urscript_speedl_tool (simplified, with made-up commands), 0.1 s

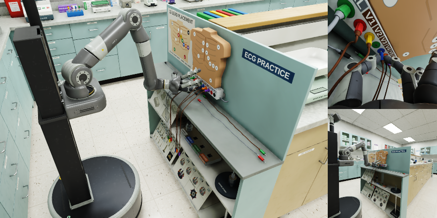R 189 718 1298, 100 9 -2, 6 -86 -51, 5, tips 0 -16 175, 30 126 156, 0 12 176, -30 114 166. Base. Camera 1580, -1 56 83, 100 2 0

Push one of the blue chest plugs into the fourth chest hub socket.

speedl(in_tool([0.005, -0.002, 0.015, 0.00, 0.00, 0.00]), a=5)
rq_move(255)
set_thumb([0.000, 0.000, 0.000])
set_index([0.000, 0.000, 0.000])
set_middle([0.000, 0.000, 0.000])
set_ring([0.000, 0.000, 0.000])
set_base([0.000, 0.000, 0.00])
